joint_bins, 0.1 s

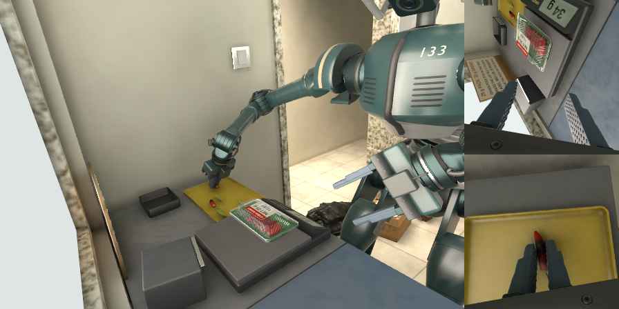R joints 36 70 -55 105 -139 91 115, 406 -484 25, 8 -51 -86, -99 -16 0, 13. L joints 36 56 -45 133 68 -50 73, 396 75 175, 37 -74 -57, 1 62 -79, 60. Torso joints 328. Base. Camera 780 341 438, -47 -82 -32, -84 52 -12

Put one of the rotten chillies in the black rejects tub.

134 129 130 127 130 126 111 25 128 128 128 128 128 128 128 139 128 128 128 128
